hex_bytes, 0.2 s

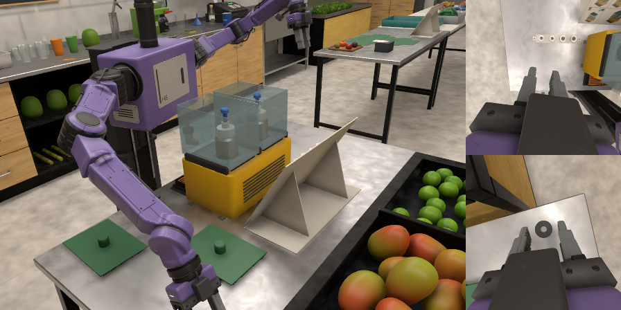R -71 657 522, 35 87 -35, -71 0 -71, 48. L 270 293 1530, 19 96 -22, -76 0 -65, 26. Base. Camera 718, -2 45 89, 100 4 0

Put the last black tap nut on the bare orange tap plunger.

7FA8147F68008008007C580F801803800800800BA685B801840
